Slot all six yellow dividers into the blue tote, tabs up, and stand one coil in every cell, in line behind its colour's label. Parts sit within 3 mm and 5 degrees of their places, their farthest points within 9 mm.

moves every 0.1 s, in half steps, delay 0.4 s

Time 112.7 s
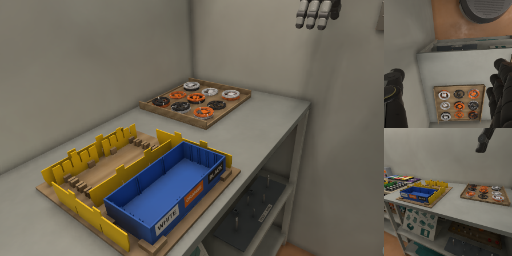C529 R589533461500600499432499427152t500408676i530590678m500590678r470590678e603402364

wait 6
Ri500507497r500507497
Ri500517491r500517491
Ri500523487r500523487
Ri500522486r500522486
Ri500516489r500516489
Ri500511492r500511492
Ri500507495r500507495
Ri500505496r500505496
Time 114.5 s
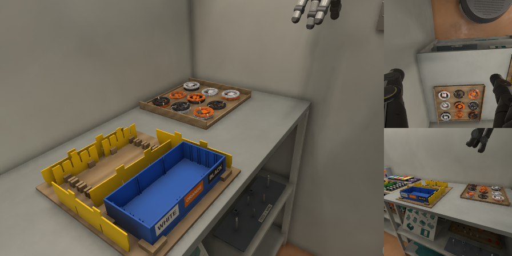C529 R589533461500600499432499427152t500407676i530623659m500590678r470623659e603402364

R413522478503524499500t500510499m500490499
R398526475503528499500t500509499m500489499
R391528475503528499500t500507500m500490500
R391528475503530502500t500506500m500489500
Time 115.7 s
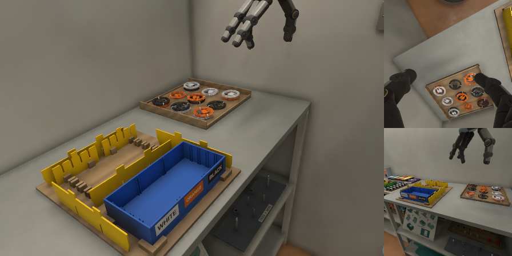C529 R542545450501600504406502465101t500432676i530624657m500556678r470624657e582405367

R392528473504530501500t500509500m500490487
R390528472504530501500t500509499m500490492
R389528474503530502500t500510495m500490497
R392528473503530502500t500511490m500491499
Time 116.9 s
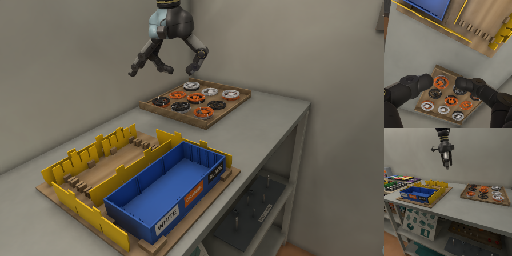C529 R475563435505600509404502529031t500466658i530624657m500521660r470624657e538422369

R406526478503524499500t500505500
R431518484504518501500t500505500
R455510488503512502500t500505500
R481502496t500501499m500497499
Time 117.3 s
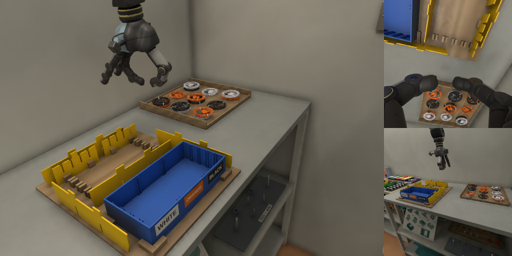C529 R453568429506599509413501549021t500473658i530624657m500517660r470624657e522432367

Rt500504497i500495504m500492496r500495504
Rt500502500i500501500m500501500r500501500
Rt500503499i500499501m500497499r500499501
Rt500501501i500502498m500504502r500502498
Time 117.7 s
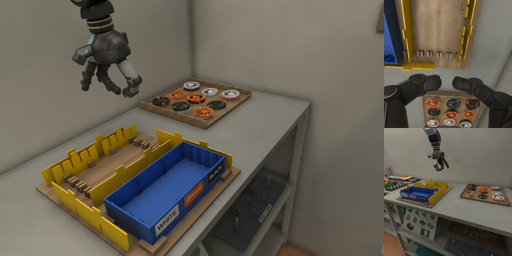C529 R440572426508599510419500559015t500478658i530624657m500517660r470624657e514439365

Ri500501499r500501499
R500502500
R500510500e502510501
R500526500e502526501
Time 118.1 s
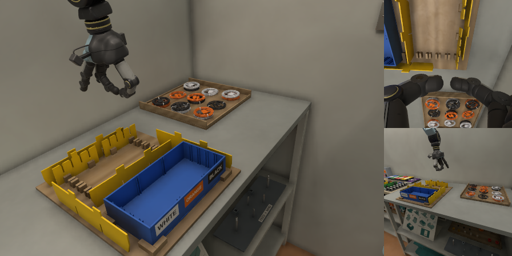C529 R440572426507599510419500559010t500481657i530624658m500514659r470624658e515438365

R502544501e499542502
R500554500e496548502
R501552498e496546502
R500544500e500542500
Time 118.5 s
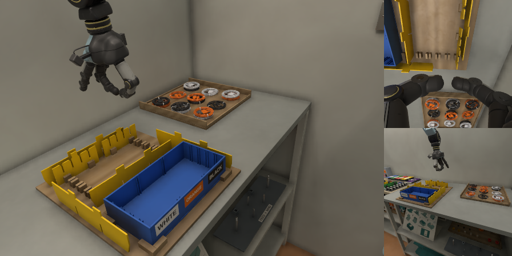C529 R440573426507599510419500559012t500481658i530625656m500516660r470625656e515441365

R502538501e501542498
R500540500e501544498
R500542500e503544499
R500534500e504540498
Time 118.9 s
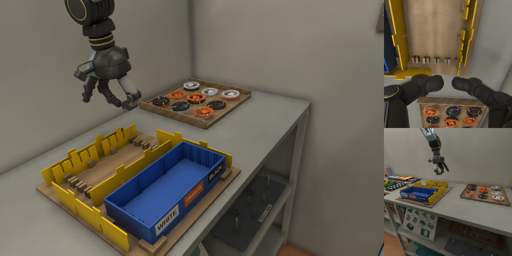C529 R440584426507599510419500559012t500481658i530625656m500516660r470625656e514450366

hold
hold
R500498500
hold
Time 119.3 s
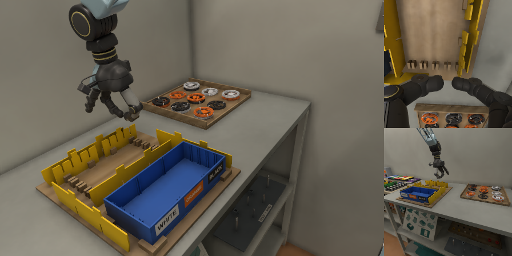C529 R440592426507599510419500559012t500481658i530625656m500516660r470625656e514459365

hold
hold
R495504504
R487508508
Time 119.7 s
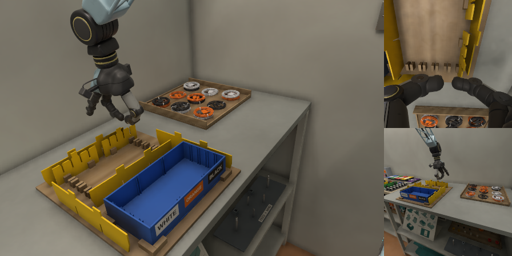C529 R440593426507599510419500559012t500481658i530625656m500516660r470625656e515459365

R475514514
R467518519500502500500
R469524517
R475526514
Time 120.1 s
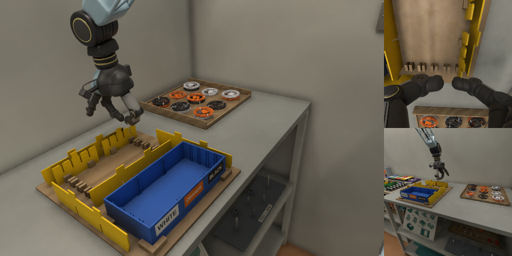C529 R439594427507599510419500559012t500481658i530625656m500516660r470625656e514461366

R487524508
R496522502
R500516500
R500510500
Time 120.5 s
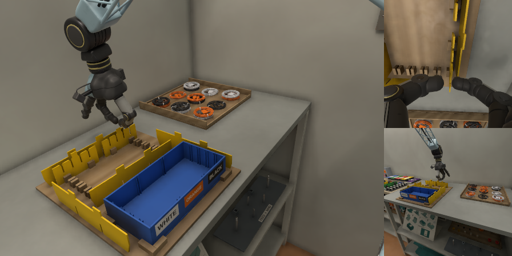C529 R433598430508599510420500560012t500481658i530625656m500516660r470625656e509468368

hold
hold
Rt500502500m500499500
Rt500505500m500495500
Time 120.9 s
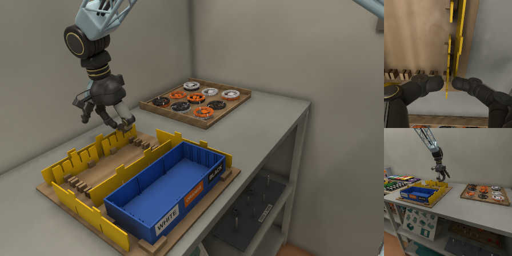C529 R432602431508599510420500560012t500481658i530625656m500516660r470625656e508470369

hold
Rt500504500m500495500
Rt500504500m500495500
Rm500495500
Rt500504500
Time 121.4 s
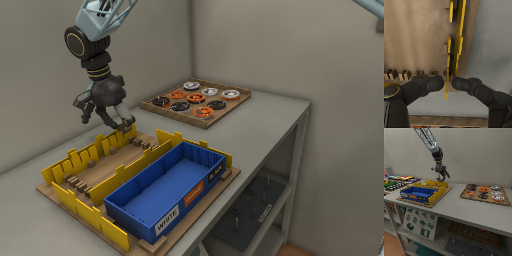C529 R432602431507599510420500560008t500483658i530625656m500514660r470625656e508470369

Rt500504500
Rt500502498i500498502m500496497r500498502
Ri500495504m500495497r500495504
Rt500502498i500495505m500494497r500495505
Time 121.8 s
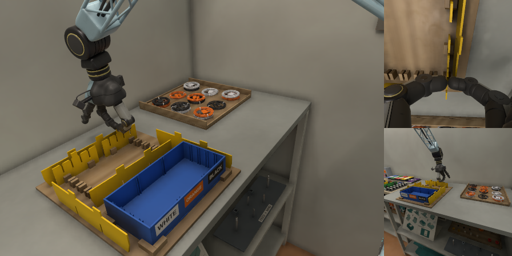C529 R432602431507599510420500560000t500487658i530625656m500509660r470625656e508470369

Ri500495504r500495504
Rt500503499i500496504m500494498r500496504
Rt500504498i500498501m500494497r500498501
R500498500
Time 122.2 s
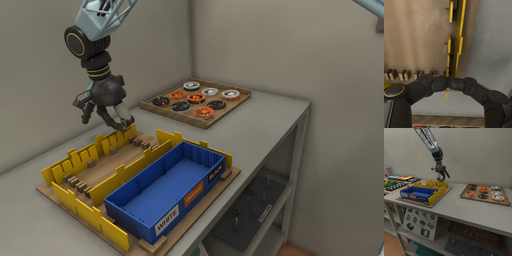C529 R432602431507599510420500560000t500488657i530622659m500508659r470622659e508470369

R501490498t500505498i500502498m500492496r500502498
R501472498
R501450498t500506497m500491495
R503428499499498502500t500507496i500504497m500490494r500504497
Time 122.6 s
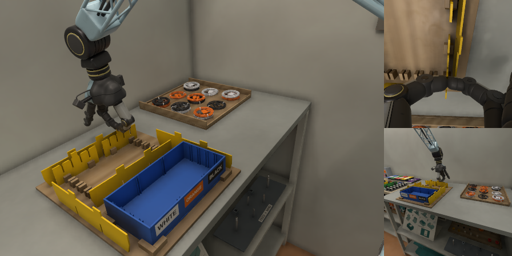C529 R432602431507599510420500560000t500488657i530616665m500507660r470616665e508470369

R504414498497496501500i500503497m500489493r500503497
R510414492500492500500
R518434481501484498500t500508495i500502499m500487492r500502499
R529460469501474498500
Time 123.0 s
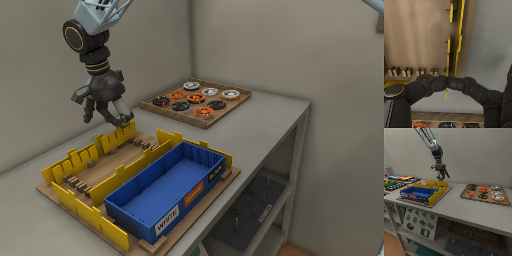C529 R432595430507599510420500560000t500488658i530614666m500507660r470614666e511465368

R538480463498466499500t500509494m500486491
R545494460498462499500i500501499m500485490r500501499
R546500459498460499500t500510494i500497502m500484490r500497502
R544500458500460500500
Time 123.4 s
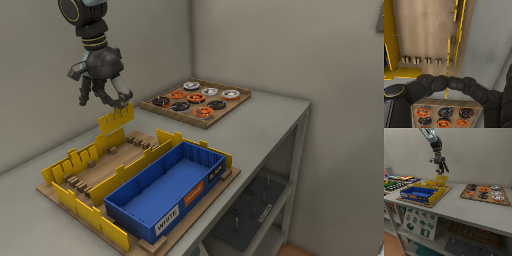C529 R435580428506599511415499553000t500488658i530614666m500507660r470614666e518456364

R546498459500460500500t500511493i500496503m500483489r500496503
R546498459498460499500i500496503m500482488r500496503
R546500459499460497500
R546500459498460499500t500512492m500481487
